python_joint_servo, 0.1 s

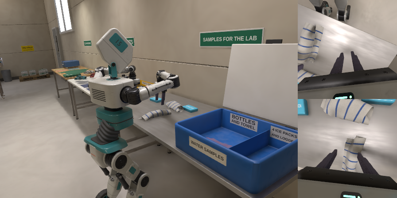R joints 99 19 -93 81 -79 79 76, 519 -11 127, 6 21 -98, -24 -95 -22, 85. L joints 111 51 -100 106 -76 93 -109, 437 239 155, -1 1 -100, -28 96 1, 30. Torso joints 299. Base. Camera -794 -1277 687, 66 70 -28, 71 -70 -7
right.servo_j([1.727, 0.325, -1.620, 1.411, -1.377, 1.382, 1.333])
right.gripper.move(0.085)
left.servo_j([1.936, 0.885, -1.749, 1.849, -1.321, 1.625, -1.905])
left.gripper.move(0.030)
torso.move(0.299)
base.move(0.000, 0.000, 0.000)

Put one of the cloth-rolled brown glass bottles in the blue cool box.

right.servo_j([1.743, 0.345, -1.626, 1.460, -1.369, 1.413, 1.354])
left.servo_j([1.947, 0.912, -1.748, 1.772, -1.327, 1.652, -1.865])
